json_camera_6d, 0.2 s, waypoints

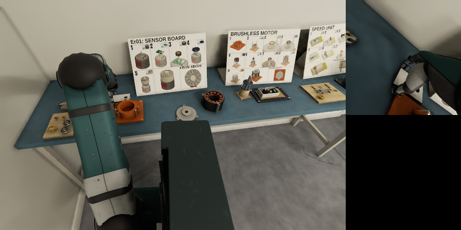R -332 -96 929, -9 67 74, -18 -74 65, 63, tips 15 7 125, 23 86 125, 7 86 125. Base. Head -92 48. Camera 641, 0 -67 -74
{"arm": {"position": [-0.332, -0.096, 0.929], "rotation": [-0.980, 0.073, -0.187, -0.179, -0.738, 0.651], "gripper": 0.063, "thumb": [0.015, 0.007, 0.125], "index": [0.023, 0.086, 0.125], "middle": [0.007, 0.086, 0.125]}, "base": [0.000, 0.000, 0.000], "head": [-1.607, 0.836]}

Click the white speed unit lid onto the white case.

{"arm": {"position": [-0.331, -0.095, 0.930], "rotation": [-0.980, 0.071, -0.185, -0.177, -0.735, 0.655], "gripper": 0.054, "thumb": [0.014, 0.011, 0.125], "index": [0.023, 0.081, 0.125], "middle": [0.006, 0.081, 0.126]}, "base": [0.000, 0.000, 0.000], "head": [-1.605, 0.837]}
